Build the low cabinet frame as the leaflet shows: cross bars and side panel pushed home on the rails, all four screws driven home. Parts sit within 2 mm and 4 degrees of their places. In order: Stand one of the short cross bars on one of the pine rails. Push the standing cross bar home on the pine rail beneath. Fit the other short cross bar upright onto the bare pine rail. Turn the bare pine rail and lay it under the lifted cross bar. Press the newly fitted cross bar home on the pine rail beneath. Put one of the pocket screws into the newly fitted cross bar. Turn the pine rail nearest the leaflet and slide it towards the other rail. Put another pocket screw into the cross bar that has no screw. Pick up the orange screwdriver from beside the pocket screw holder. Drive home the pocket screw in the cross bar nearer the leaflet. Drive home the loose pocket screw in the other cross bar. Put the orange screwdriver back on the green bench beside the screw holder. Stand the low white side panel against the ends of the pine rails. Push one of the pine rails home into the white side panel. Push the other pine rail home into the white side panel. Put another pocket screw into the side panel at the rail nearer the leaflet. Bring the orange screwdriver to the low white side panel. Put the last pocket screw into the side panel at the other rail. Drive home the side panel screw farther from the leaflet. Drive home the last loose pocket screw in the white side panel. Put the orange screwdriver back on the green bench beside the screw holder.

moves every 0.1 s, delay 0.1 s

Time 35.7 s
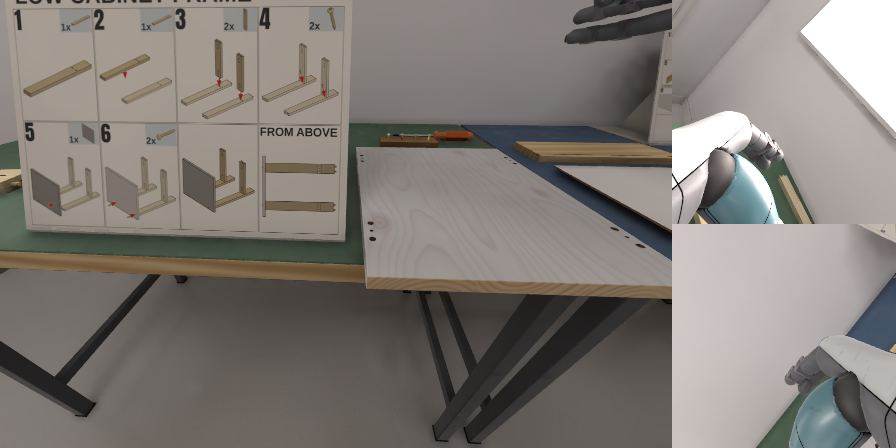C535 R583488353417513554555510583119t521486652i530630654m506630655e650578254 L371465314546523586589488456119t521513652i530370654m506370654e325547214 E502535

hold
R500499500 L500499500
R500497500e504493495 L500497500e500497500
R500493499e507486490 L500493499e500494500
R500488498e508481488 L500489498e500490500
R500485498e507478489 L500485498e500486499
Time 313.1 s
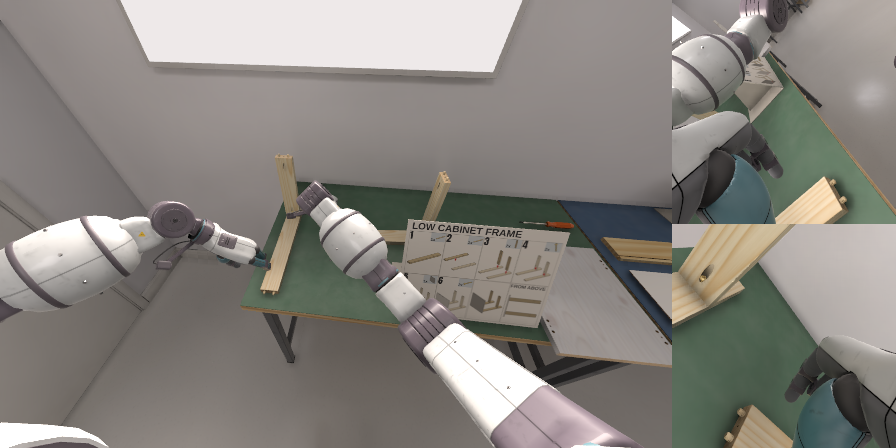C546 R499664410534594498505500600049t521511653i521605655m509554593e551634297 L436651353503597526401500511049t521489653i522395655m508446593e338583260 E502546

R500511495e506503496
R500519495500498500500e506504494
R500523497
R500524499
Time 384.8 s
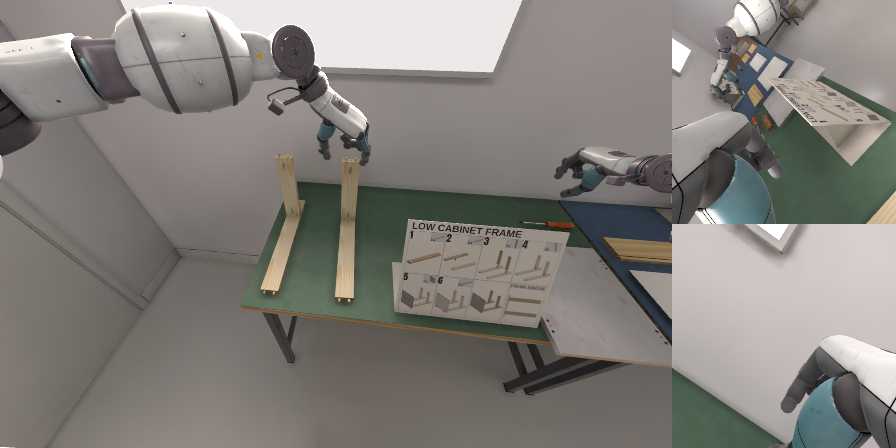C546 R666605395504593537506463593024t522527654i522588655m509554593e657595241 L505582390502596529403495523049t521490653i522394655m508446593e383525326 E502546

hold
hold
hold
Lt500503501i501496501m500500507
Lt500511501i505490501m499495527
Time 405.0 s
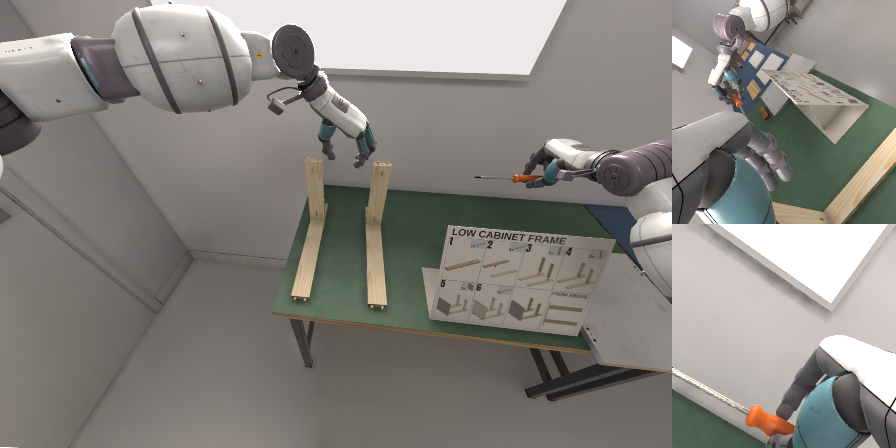C546 R636597392506591542512458590008t523537653i525576655m509556578e654600241 L505581390502596529403495523050t522477653i534407654m509406654e384525326 E502546

hold
hold
hold
hold
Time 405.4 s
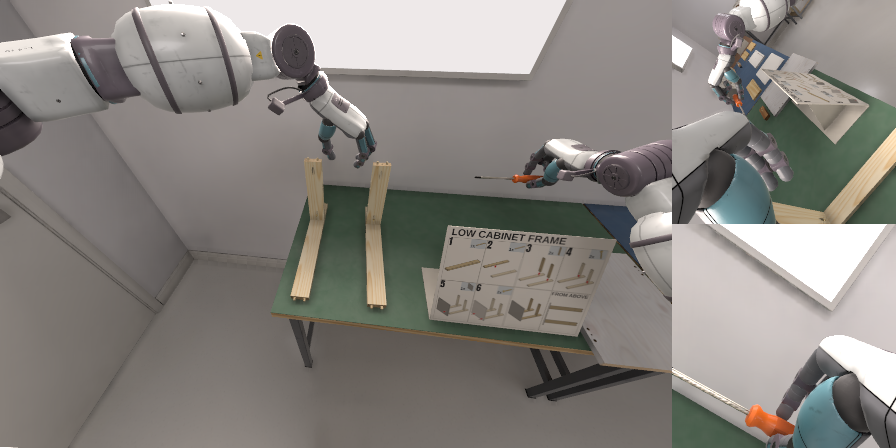C546 R636597392505591542512458590008t523537653i525576655m509556578e654600240 L505582390502596529403495523050t522477653i534407654m509406654e383525326 E502546

hold
hold
hold
hold
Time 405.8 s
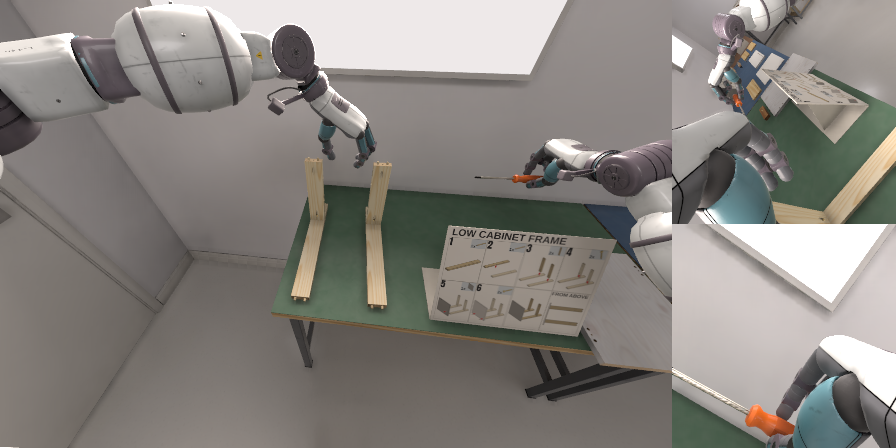C546 R636597392506591542512458590008t523537653i525576655m509556578e654600240 L505582390502596529403495523050t522477653i534407654m509406654e383525326 E502546

R490502501501499496500
R479504503502497492500
R466508505503496487500
R460510506504496483500
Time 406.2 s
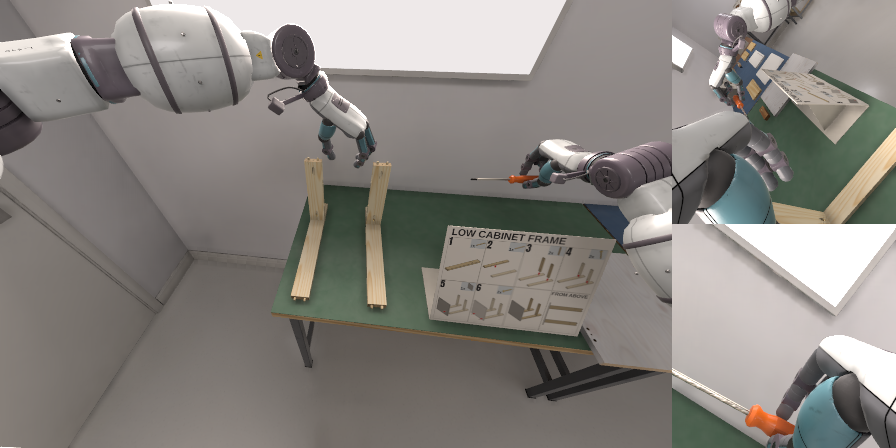C546 R633598392509590543508456590008t523537653i525576655m509556578e653601241 L505581390502596529403495523050t522477653i534407654m509406654e383525326 E502546

R454512507504497481500
R453511507505498481500
R453511506505499481500
R453512506505500481500
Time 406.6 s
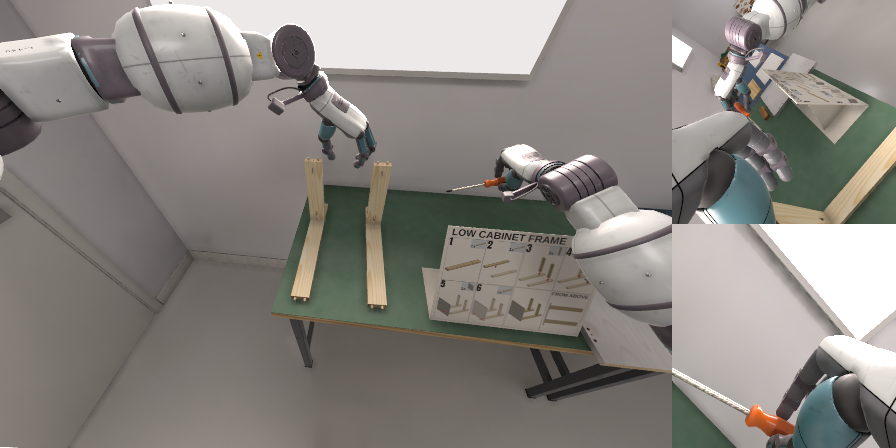C546 R617602395529582549493451587008t523537653i525576655m509556578e647609247 L505582390502596529403495523050t522477653i534407654m509406654e383525326 E502546

R453513506505501481500
R453513507505502481500
R454513507505502480500
R455514506505503481500
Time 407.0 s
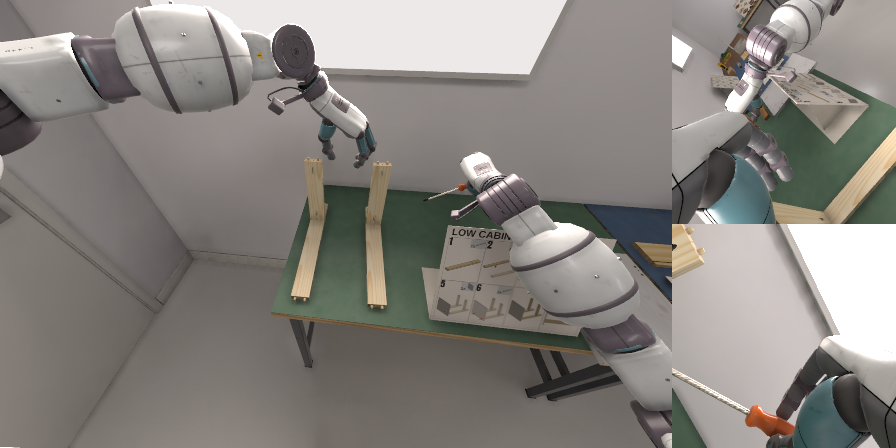C546 R599606398549568554480449583008t523537653i525576655m509556578e634621254 L505582390502596529403495523050t522477653i534407654m509406654e383525326 E502546

R455514505505503481500e466523517
R455515505505503481500
R456515505504503480500
R456516505504502480500
